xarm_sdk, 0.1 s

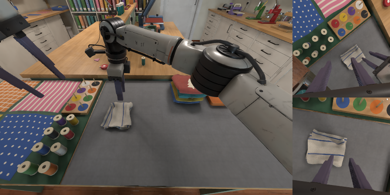R 517 115 907, -1 7 -100, 100 0 -1, 46. L 385 267 1071, 17 -14 -98, 85 -48 22, 59. Base. Head 0 46. Camera 150 0 1257, 70 0 -72, 0 -100 0
right.set_servo_cartesian([517.3, 115.5, 906.9, -179.6, -4.1, 89.9])
right.set_gripper_position(306)
left.set_servo_cartesian([385.3, 266.8, 1071.4, 167.4, 1.8, 59.8])
left.set_gripper_position(390)
base.move(0.0, 0.0, 0.0)
head.move(-0.1, 45.7)

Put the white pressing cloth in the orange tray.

right.set_servo_cartesian([516.9, 121.1, 887.8, -176.5, -6.1, 89.7])
left.set_servo_cartesian([385.5, 266.9, 1071.2, 167.4, 1.8, 59.8])
base.move(0.0, 0.1, 0.0)
head.move(-0.1, 45.8)
